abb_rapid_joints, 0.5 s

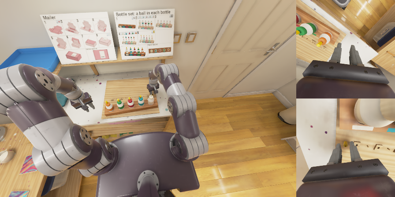R joints -8 58 12 71 -1 40 -9, 547 -119 57, -1 -1 -100, -31 95 -1, 28. L joints 26 4 30 106 1 39 -1, 360 330 224, 1 0 -100, -42 91 -1, 28. Torso joints 794. Base. Camera 13 -8 806, 54 -7 -84, -13 -99 0
T_ROB_R: MoveAbsJ [-8.3,58.3,12.1,70.8,-0.7,39.5,-9.3], vmax, fine, tool0;
T_ROB_R: g_MoveTo 27.8;
T_ROB_L: MoveAbsJ [25.5,4.2,30.2,106.5,0.5,38.7,-0.8], vmax, fine, tool0;
T_ROB_L: g_MoveTo 27.6;
Set_torso [793.5];
Set_base [0.0,0.0,0.0];

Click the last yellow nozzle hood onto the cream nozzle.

T_ROB_R: MoveAbsJ [-8.2,58.5,12.2,70.6,-0.4,38.9,-9.6], vmax, fine, tool0;
T_ROB_L: MoveAbsJ [25.4,4.3,30.1,106.3,0.5,38.8,-0.7], vmax, fine, tool0;
Set_base [-0.1,-0.1,0.0];
